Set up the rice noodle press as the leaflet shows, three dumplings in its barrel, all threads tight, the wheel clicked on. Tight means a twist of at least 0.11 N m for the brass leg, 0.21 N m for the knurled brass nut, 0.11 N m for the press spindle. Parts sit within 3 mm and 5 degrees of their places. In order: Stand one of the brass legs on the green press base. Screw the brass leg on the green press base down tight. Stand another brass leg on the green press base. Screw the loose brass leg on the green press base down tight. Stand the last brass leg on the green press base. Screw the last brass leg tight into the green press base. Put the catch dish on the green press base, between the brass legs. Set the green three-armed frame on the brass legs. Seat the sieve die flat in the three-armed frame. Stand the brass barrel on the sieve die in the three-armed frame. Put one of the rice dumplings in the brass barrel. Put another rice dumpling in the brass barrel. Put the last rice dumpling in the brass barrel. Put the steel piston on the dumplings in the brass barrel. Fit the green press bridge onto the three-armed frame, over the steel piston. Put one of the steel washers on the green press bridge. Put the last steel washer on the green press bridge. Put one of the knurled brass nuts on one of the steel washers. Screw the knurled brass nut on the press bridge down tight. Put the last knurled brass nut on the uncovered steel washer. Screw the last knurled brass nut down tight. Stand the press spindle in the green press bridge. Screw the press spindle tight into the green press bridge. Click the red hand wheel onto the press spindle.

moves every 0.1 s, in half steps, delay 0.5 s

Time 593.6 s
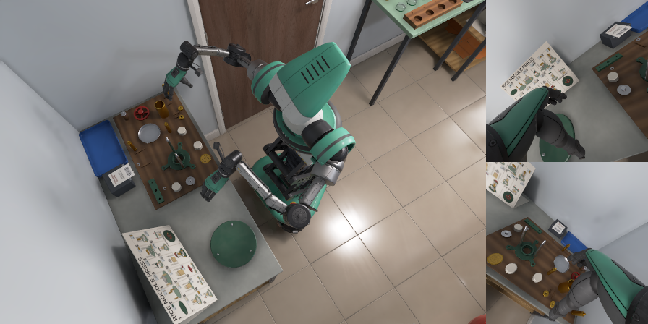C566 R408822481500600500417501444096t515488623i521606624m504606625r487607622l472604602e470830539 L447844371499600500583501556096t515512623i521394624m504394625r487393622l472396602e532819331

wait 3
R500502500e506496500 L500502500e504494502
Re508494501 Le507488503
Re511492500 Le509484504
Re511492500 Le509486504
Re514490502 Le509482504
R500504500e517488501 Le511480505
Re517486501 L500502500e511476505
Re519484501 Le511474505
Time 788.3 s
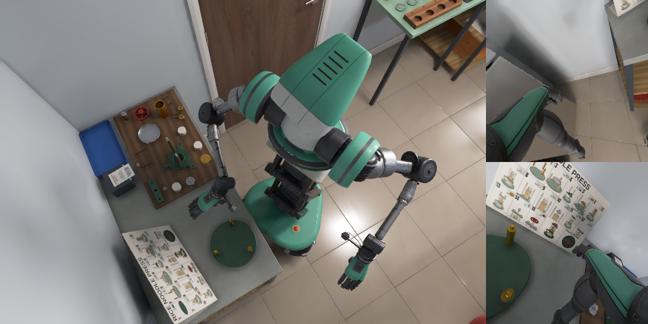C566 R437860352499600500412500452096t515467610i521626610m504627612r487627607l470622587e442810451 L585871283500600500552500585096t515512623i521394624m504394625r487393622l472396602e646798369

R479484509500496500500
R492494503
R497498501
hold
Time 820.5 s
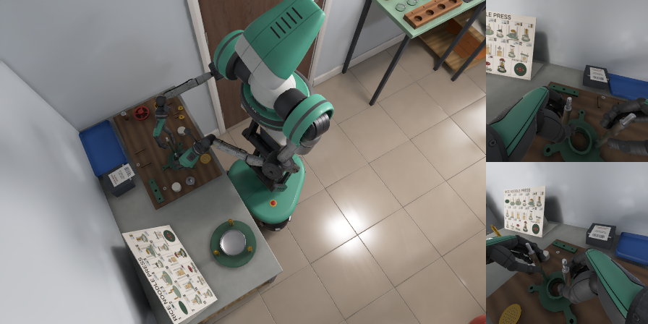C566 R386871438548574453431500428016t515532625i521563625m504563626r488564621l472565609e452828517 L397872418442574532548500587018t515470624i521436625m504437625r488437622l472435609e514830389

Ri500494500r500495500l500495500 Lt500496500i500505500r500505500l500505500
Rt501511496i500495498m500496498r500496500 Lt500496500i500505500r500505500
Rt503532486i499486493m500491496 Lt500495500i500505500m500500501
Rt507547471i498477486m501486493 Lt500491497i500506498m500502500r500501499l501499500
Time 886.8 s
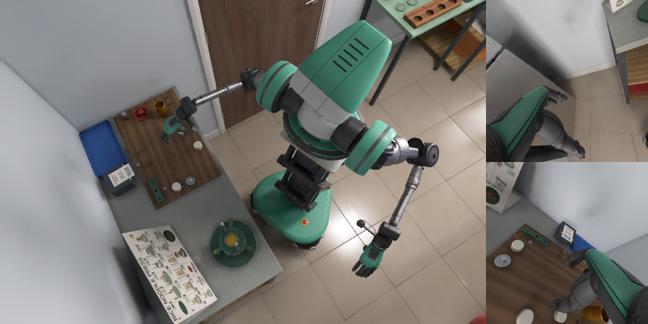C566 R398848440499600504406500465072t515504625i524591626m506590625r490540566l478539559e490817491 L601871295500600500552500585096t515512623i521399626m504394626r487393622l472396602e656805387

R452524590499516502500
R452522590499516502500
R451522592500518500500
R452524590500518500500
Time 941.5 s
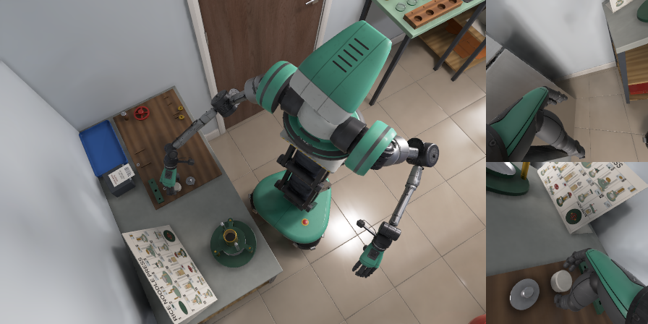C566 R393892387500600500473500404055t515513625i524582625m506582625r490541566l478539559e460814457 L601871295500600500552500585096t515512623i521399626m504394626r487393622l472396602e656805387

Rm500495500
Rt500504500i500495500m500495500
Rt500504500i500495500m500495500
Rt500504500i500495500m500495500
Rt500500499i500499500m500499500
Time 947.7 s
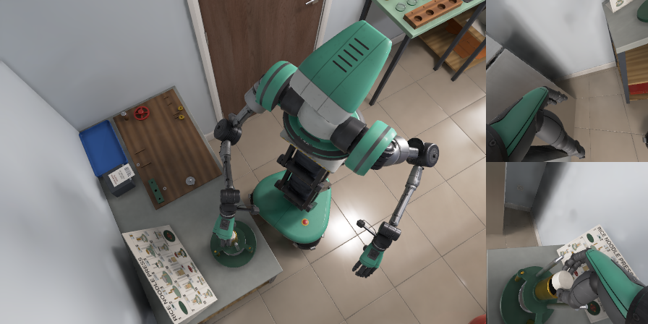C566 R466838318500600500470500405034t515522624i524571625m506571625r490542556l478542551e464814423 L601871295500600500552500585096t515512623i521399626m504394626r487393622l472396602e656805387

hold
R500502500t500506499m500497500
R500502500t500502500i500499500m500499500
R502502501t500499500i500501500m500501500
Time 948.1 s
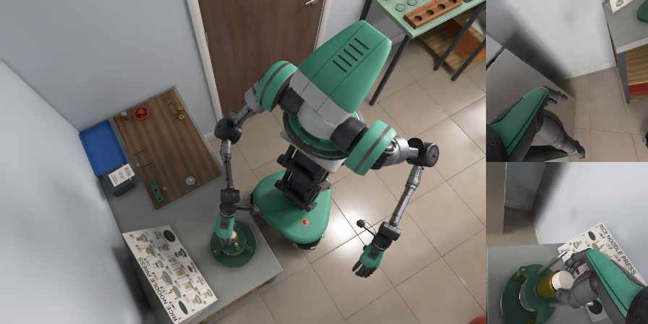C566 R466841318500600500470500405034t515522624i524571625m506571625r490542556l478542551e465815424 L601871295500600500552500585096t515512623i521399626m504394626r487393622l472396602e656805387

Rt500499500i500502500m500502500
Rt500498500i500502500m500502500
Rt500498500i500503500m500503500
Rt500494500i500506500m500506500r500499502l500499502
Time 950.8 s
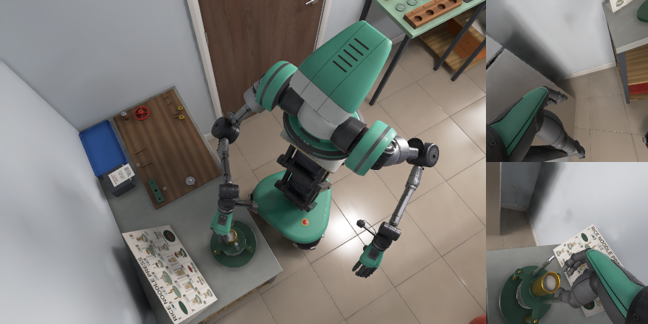C566 R463827322500600500464500407033t515523624i524571626m506570625r490540566l479539559e461811423 L601871295500600500552500585096t515512623i521399626m504394626r487393622l472396602e656805387

R447538575503534499500t500504500i500498500m500498500r500500499
R449554572503534499500t500506499i500496500m500498500r500500497l500500498
R452564569502532501500t500499500i500500501m500500501r500500501l500500501
R452570569499530502500i500501500e509504573
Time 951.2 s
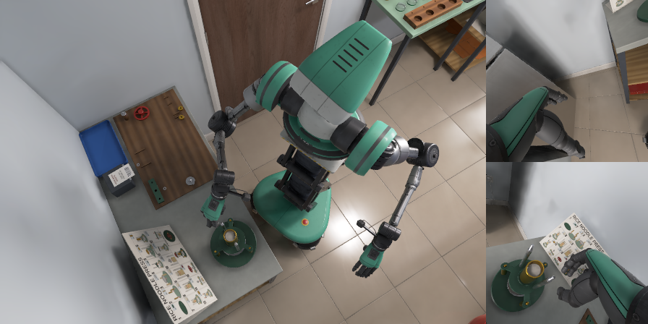C566 R453822336500600499444499417028t515525624i524568625m506568625r490541565l479540559e458811434 L601871295500600500552500585096t515512623i521399626m504394626r487393622l472396602e656805387

R452572569500532500500t500496501r500500502e508500568
R452572569502532501500i500501500m500501500
R452572569502530501500
R452572569500530500500
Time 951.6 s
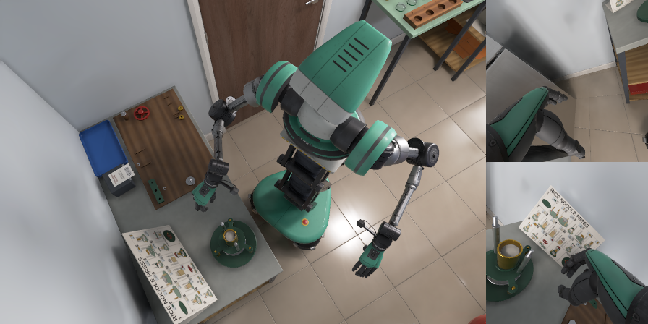C566 R442833352500600500425500434020t515530623i524565625m506566625r490540564l478539558e459813449 L601871295500600500552500585096t515512623i521399626m504394626r487393622l472396602e656805387

R452572569500532500500
R453572567501532503500
R453572567501530503500
R453570567500530500500
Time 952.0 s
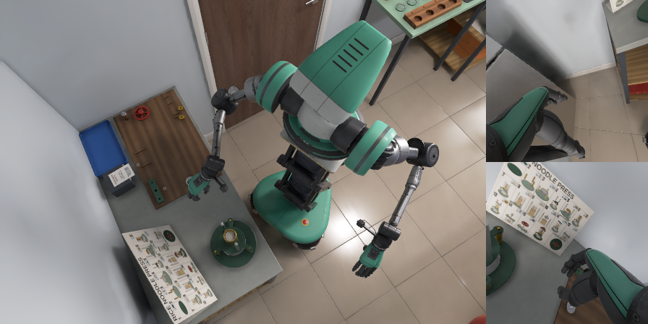C566 R431849366500600500412500453026t515526624i524567625m506567626r490540566l478539560e461814463 L601871295500600500552500585096t515512623i521399626m504394626r487393622l472396602e656805387

R453570567500530500500
R458564559502528501500
R467554549502524501500
R475540535499516502500
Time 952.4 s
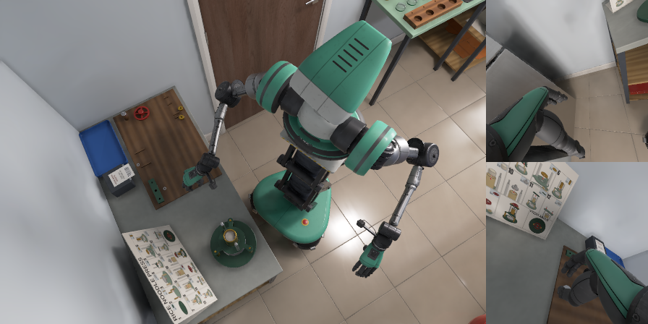C566 R420865381500600500403500475026t515526624i524567626m506567626r490540566l478539560e465814471 L601871295500600500552500585096t515512623i521399626m504394626r487393622l472396602e656805387

R484528524499510502500e502500501
R493516512
hold
hold
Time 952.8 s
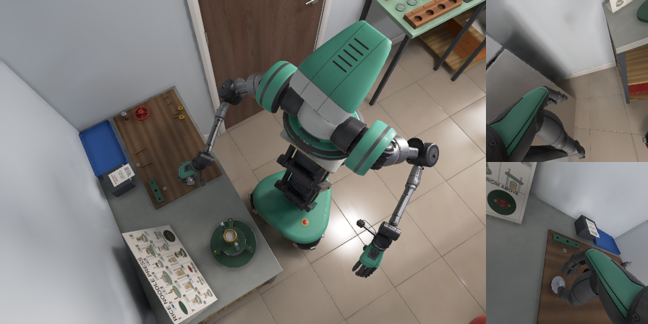C566 R411879394501600500400501496026t515526624i524567626m506567626r490540566l478539560e468816473 L601871295500600500552500585096t515512623i521399626m504394626r487393622l472396602e656805387

hold
hold
hold
hold
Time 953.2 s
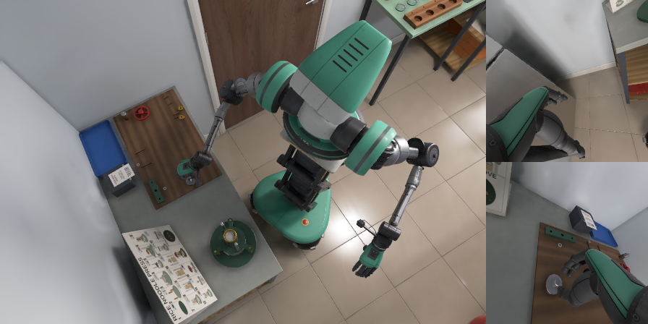C566 R409883397500600500400500501026t515526624i524567626m506567626r490540566l478539560e469816474 L601871295500600500552500585096t515512623i521399626m504394626r487393622l472396602e656805387

R500506500
R500516500
R501524498
R501528498t500503500i500496500m500497500
R501526498t500504499i500498499m500498499l500500499
R500520500t500508499i500496499m500496499r500500498l501501498
R501510498t500501500i500499500m500499500r500499500l501500500
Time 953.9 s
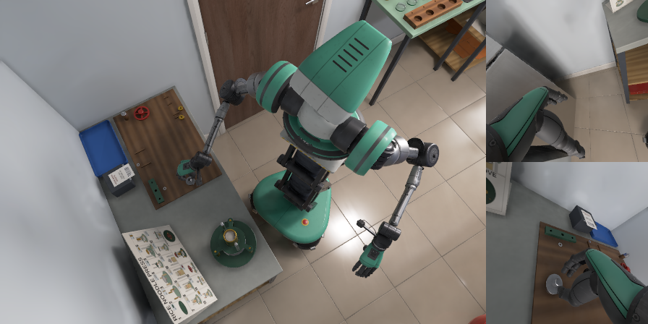C566 R409885397500600500400500501026t515526624i524567626m506567626r490540566l478539560e469816473 L601871295500600500552500585096t515512623i521399626m504394626r487393622l472396602e656805387

Rt500503500i500497500m500498500r500500499l501500500
Rt501507498i499495499m500496499r500500498l500500498
Rr500500497l500500497
Rt501509497i499495499m500495498r500500497
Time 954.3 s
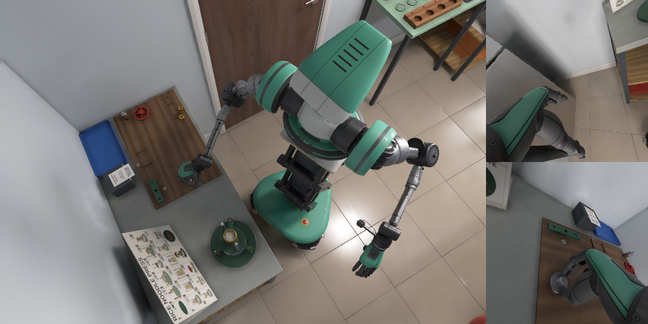C566 R409890396500600500400500501019t515530624i524564625m506565625r490540565l479539559e470818471 L601871295500600500552500585096t515512623i521399626m504394626r487393622l472396602e656805387

Rr500500497l501501498
Rr500500497l501501498
Rt500507498i500495498m500497499l501501498
Rr500500497l500500498
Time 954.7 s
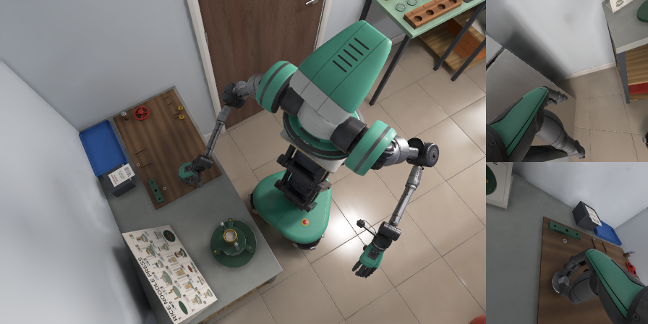C566 R409891396500600500400500501011t516535623i523561625m506561624r490540563l479539557e470819471 L601871295500600500552500585096t515512623i521399626m504394626r487393622l472396602e656805387

Rt500506499i500496499m500498500l500500498
Rt501504499m500499500r500501498l500500498
Rt501505499i499497500r500501498l500501498
Rm500498500
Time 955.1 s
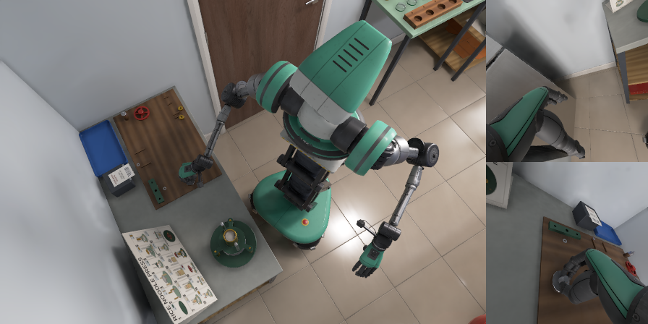C566 R409891396500600500400500501010t515535623i523560625m506560624r490540560l479540555e470819471 L601871295500600500552500585096t515512623i521399626m504394626r487393622l472396602e656805387

Rt501506499i499496499r499501499
hold
hold
Rt501507498i499495499m499497499r500502499l500501499
hold
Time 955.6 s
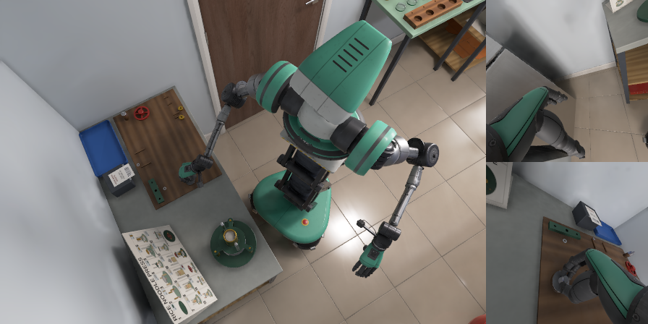C566 R409891396500600500400500501010t515535624i523559625m507559624r490541557l479541551e470819471 L601871295500600500552500585096t515512623i521399626m504394626r487393622l472396602e656805387

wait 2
R500490500
R503476497
R508458486500494500500
R516444472500488500500
R525434456500484500500t501509498i499494498
R534428445500480500500t502510497m500497499
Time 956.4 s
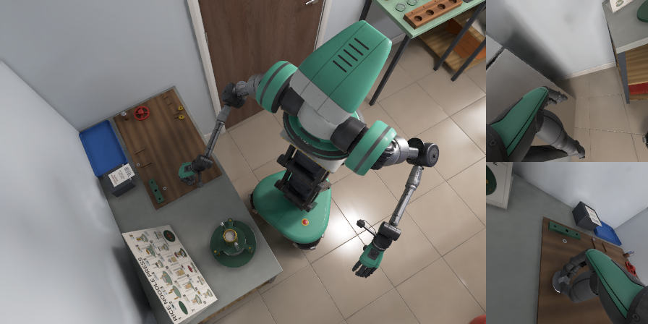C566 R409890396500600500400500501009t515535624i523559626m506559625r490543556l478542550e470818471 L601871295500600500552500585096t515512623i521399626m504394626r487393622l472396602e656805387

R539426436501474498500t502511496i499493497m500496498e479488487
R544426431501472498500e478490480
R544426431500472500500i499492497m500495498
R544426430500472500500t501511497
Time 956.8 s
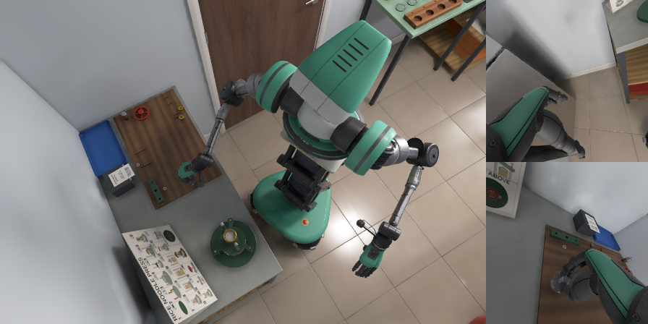C566 R413879391500600500400500493009t515535624i523559626m506559625r490543556l478542550e468816472 L601871295500600500552500585096t515512623i521399626m504394626r487393622l472396602e656805387

R543424429501472498500
R545424428499470497500
R543426429498470499500
R544426430500472500500
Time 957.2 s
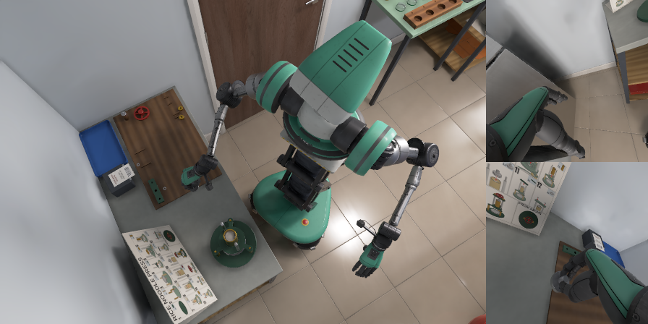C566 R422863377499600500404500473008t516536623i524559625m506558624r490543556l478542550e464815468 L601871295500600500552500585096t515512623i521399626m504394626r487393622l472396602e656805387

R544424430500472500500
R544424430500472500500
R543426429498472499500e483482430
R542428431499472497500
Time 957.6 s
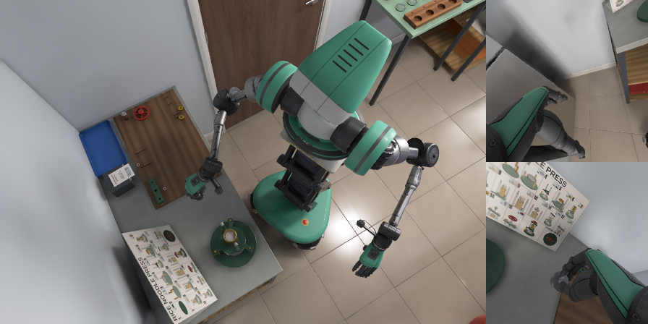C566 R432847361500600500412500452008t516536624i524559625m506558624r490543556l478542550e461815458 L601871295500600500552500585096t515512623i521399626m504394626r487393622l472396602e656805387

R539432438501474498500
R535440447500478500500
R527456461498484499500
R518468473498490499500
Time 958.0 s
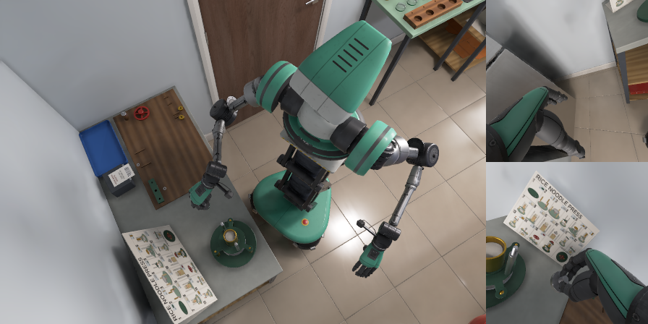C566 R441831346499600500424500435008t516536624i524559625m506558625r490543556l478542550e458813443 L601871295500600500552500585096t515512623i521399626m504394626r487393622l472396602e656805387

R508482486500494500500
hold
R499500502498500499500
hold
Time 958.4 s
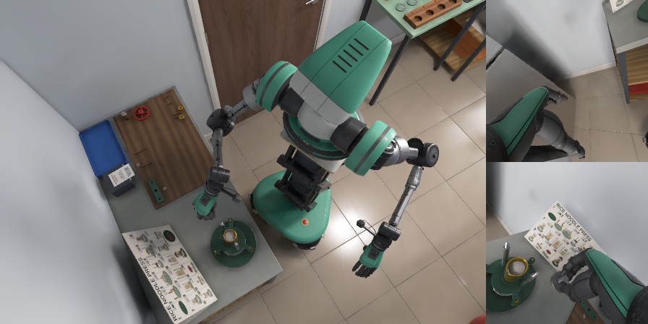C566 R449818335500600500436500423008t516536624i524559625m506558625r490543556l478542550e457809429 L601871295500600500552500585096t515512623i521399626m504394626r487393622l472396602e656805387

hold
hold
B499497506
B498491520
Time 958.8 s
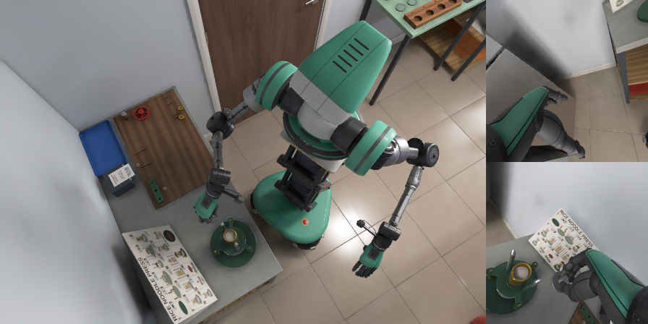C566 R450816333500600500438500421008t516536624i524559625m506558625r490543556l478542550e457808427 L601871295500600500552500585096t515512623i521399626m504394626r487393622l472396602e656805387

B496482536
R495498507500500500500 B495475550
B495470560
B495467565
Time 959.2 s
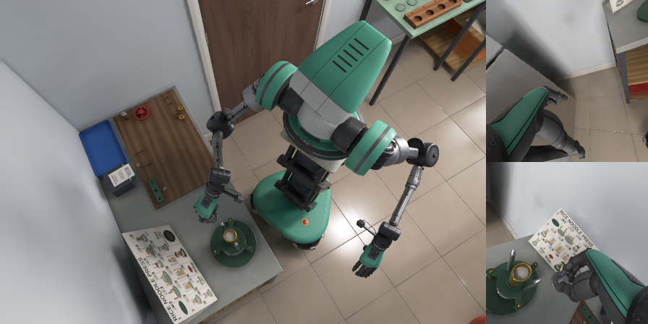C566 R450816332500600500439500421008t516536624i524559625m506558625r490543556l478542550e457808427 L602871295500600500552500586096t515512623i521399626m504394626r487393622l472396602e656805388

B495467565
B495470560
B496476550
Rt500511496 B497483535
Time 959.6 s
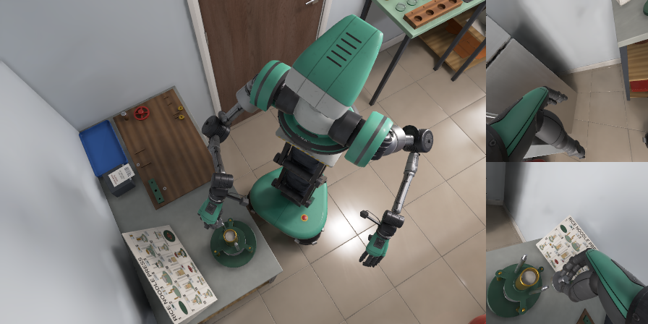C566 R456816326500600500450500413008t516536624i524559625m506558625r490543556l478542550e449808421 L612871311500600500539500592096t515512623i521399626m504394626r487393622l472396602e652805410

B498491518
R506498496
hold
hold
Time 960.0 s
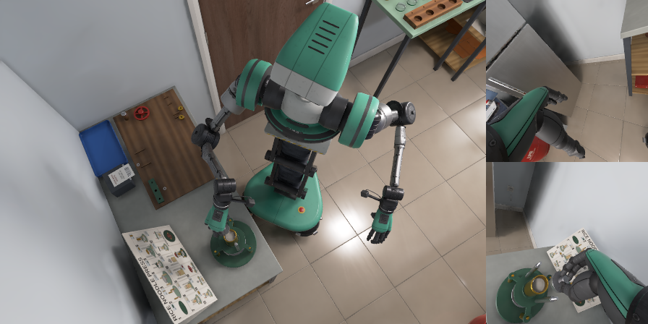C566 R463816320500600500467500406008t516536624i524559625m506558625r490543556l478542550e440808411 L619870332500600500522500598096t515512623i521399626m504394626r487393622l472396602e642805437

hold
hold
hold
hold
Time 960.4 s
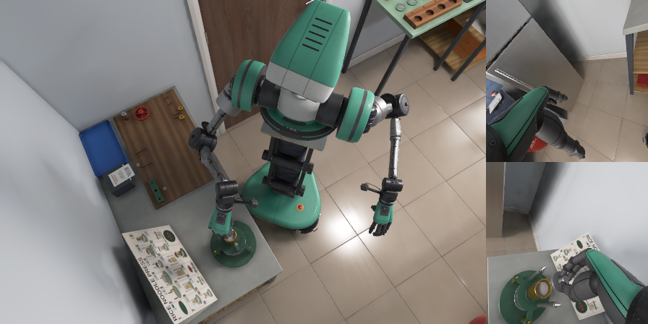C566 R466816318500600500470500405008t515536624i524558625m506558625r490543556l478542550e439808409 L621871336500600500519500598096t515512623i521399626m504394626r487393622l472396602e639805441

hold
hold
hold
hold
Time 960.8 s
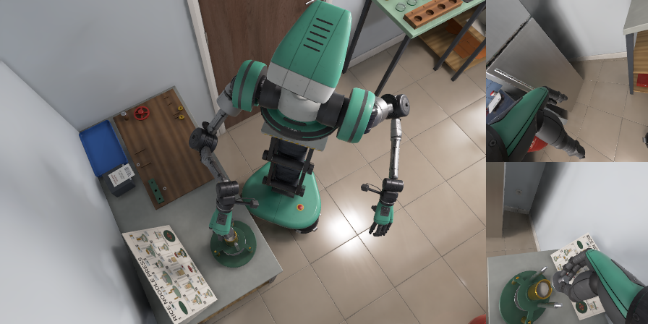C566 R465816318500600500470500405008t515536624i524558625m506558625r490543556l478542550e439808409 L620871336500600500519500598096t515512623i521399626m504394626r487393622l472396602e640805441

hold
hold
hold
R502512501
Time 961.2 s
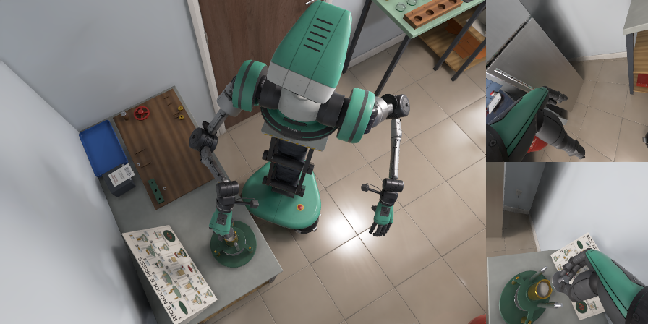C566 R466816318500600500470500405008t515536624i524558625m506558625r490543556l478542550e439808409 L621871336500600500519500598096t515512623i521399626m504394626r487393622l472396602e640805441

R501526503
R499542502
R499552502i498492497m501495498
R501558503500498500500
R501556503
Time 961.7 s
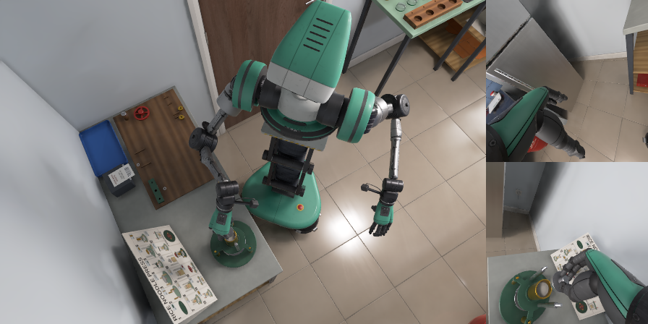C566 R466816318500600500470500405007t515536624i524558625m506558625r490543556l478542550e439809410 L621871336500600500519500598096t515512623i521399626m504394626r487393622l472396602e640805441

R501546503
R501534503
R499518502
hold
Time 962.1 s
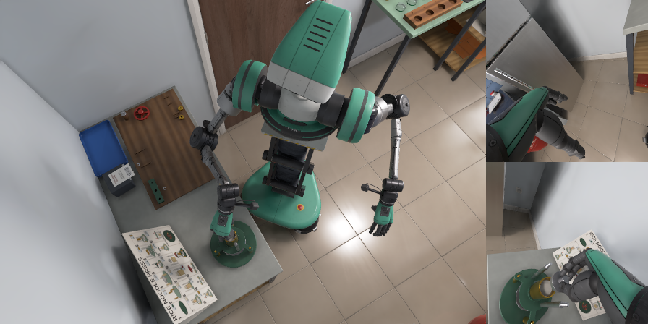C566 R466827318500600500470500405008t515536624i524558625m506558625r490543556l478542550e440812414 L621871336500600500519500598096t515512623i521399626m504394626r487393622l472396602e640805441

hold
hold
hold
hold
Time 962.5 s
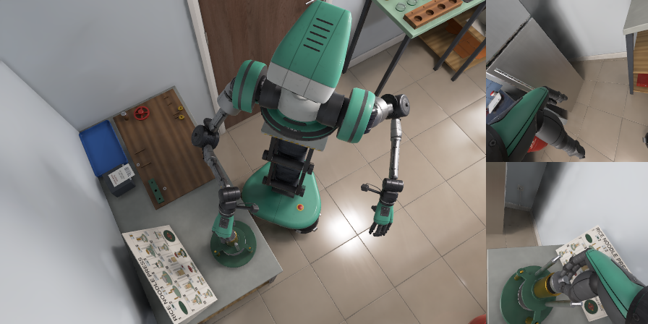C566 R466836319500600500470500405008t515536624i524558625m507558625r490543556l478542550e440815417 L621871336500600500519500598096t515512623i521399626m504394626r487393622l472396602e640805441

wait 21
Rt502511497i498492498
hold
hold
hold
hold
hold
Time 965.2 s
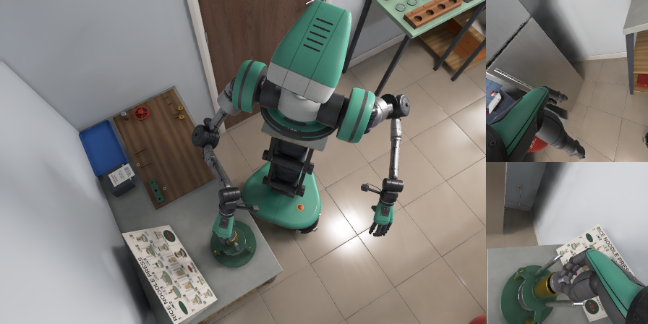C566 R466836319500600500470500405008t516536624i524558625m507558625r490543556l478542550e440815417 L621871336500600500519500598096t515512623i521399626m504394626r487393622l472396602e640805441

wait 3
R500502500
R500508500
R500514500
R500516500
R500516500
R500514500
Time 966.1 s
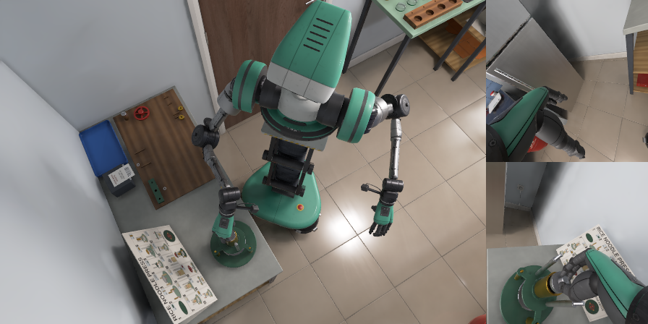C566 R466836319500600500470500405008t516535624i523558625m507558625r490543556l478542550e440815417 L621871336500600500519500598096t515512623i521399626m504394626r487393622l472396602e640805441

R500510500t500512496
R500506500
R500504500
R499504502t500509497i499495498m500497498
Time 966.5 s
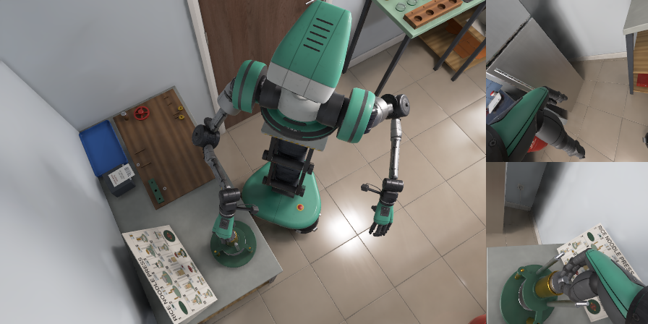C566 R466840319500600500470500405008t516535624i523558625m507558625r490543556l478542550e441816418 L621871336500600500519500598096t515512623i521399626m504394626r487393622l472396602e640805441

R499500502t500503499i500498499m500499499
Rt500499500i500501500m500501500
R500496500t500499500i500501500m500501500
Rt500498500i499502500m500502500
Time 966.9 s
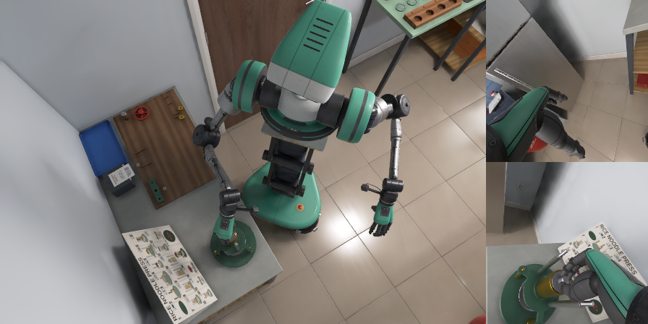C566 R466842319500600500470500405008t516535624i523558625m507558625r490543556l478542550e441816419 L621871336500600500519500598096t515512623i521399626m504394626r487393622l472396602e640805441

Rt500498500i500502500m500502500
Rt500496500i500504500m500504500
Rt500497500m500503500
Rr500499502l500499501
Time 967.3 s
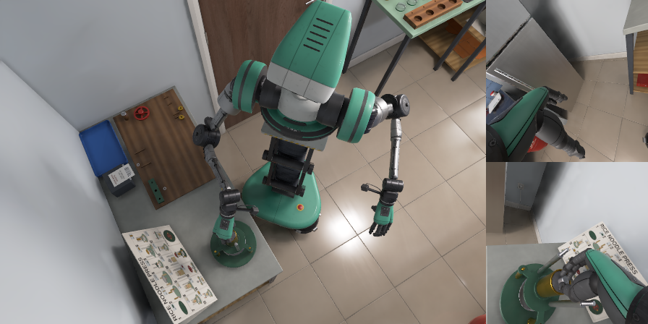C566 R465842319500600500470500405011t516534624i524559626m507559625r490543556l478542550e441816419 L621871336500600500519500598096t515512623i521399626m504394626r487393622l472396602e640805441

Rr500498506l501498505
Rr500498504l501497505
Rr500499507l501498506
Rm500501501r500499505
